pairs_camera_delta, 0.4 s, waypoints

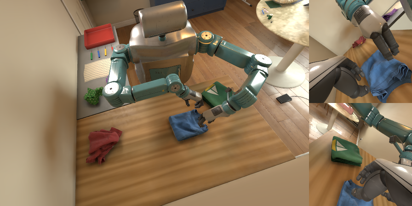R 210 9 822, 10 55 83, 99 3 -14, 25, tips 15 27 125, 21 66 125, 4 67 125. L 262 100 756, 1 57 82, 97 -21 13, 26, tips 15 -26 125, 22 -67 125, 4 -67 125. Base. Camera 818, -12 -54 -83

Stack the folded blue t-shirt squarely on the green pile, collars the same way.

R: position x=-10 y=+1 z=-3 rotation rx=+0.6 ry=+2.0 rz=+1.5 grip=+1 thumb thumb_x=+0 thumb_y=+0 thumb_z=+0 index index_x=+0 index_y=+0 index_z=+0 middle middle_x=+0 middle_y=+0 middle_z=+0 | L: position x=-8 y=+0 z=-3 rotation rx=+0.8 ry=+1.1 rz=-0.4 grip=-1 thumb thumb_x=+0 thumb_y=+0 thumb_z=+0 index index_x=+0 index_y=+0 index_z=+0 middle middle_x=+0 middle_y=+0 middle_z=+1 | base forward=+0 left=+0 turn_left=+0.0
